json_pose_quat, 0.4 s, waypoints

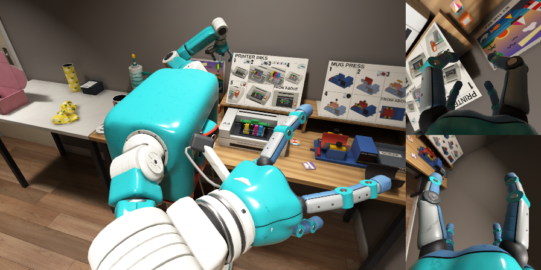R 360 -399 1455, 61 79 -10, 74 -53 41, 126, tips 0 -73 123, 72 0 123, 0 72 123, -72 0 123. L 20 722 1201, -1 43 -90, -100 -5 -1, 70, tips 0 42 123, 41 0 123, 0 -42 124, -42 0 124. Base. Camera 296 -641 1665, -23 78 -58, 96 27 -1
{"right": {"position": [0.360, -0.399, 1.455], "rotation": [0.160, -0.581, -0.460, -0.652], "gripper": 0.126, "thumb": [0.000, -0.073, 0.123], "index": [0.072, 0.000, 0.123], "middle": [0.000, 0.072, 0.123], "ring": [-0.072, 0.000, 0.123]}, "left": {"position": [0.020, 0.722, 1.201], "rotation": [0.157, -0.706, 0.673, 0.156], "gripper": 0.070, "thumb": [0.000, 0.042, 0.123], "index": [0.041, 0.000, 0.123], "middle": [0.000, -0.042, 0.124], "ring": [-0.042, 0.000, 0.124]}, "base": [0.000, 0.000, 0.000]}

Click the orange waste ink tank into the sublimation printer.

{"right": {"position": [0.360, -0.398, 1.455], "rotation": [0.159, -0.583, -0.460, -0.650]}, "left": {"position": [-0.033, 0.771, 1.127], "rotation": [0.151, -0.777, 0.596, 0.137], "index": [0.042, 0.000, 0.123]}, "base": [0.000, 0.000, 0.001]}
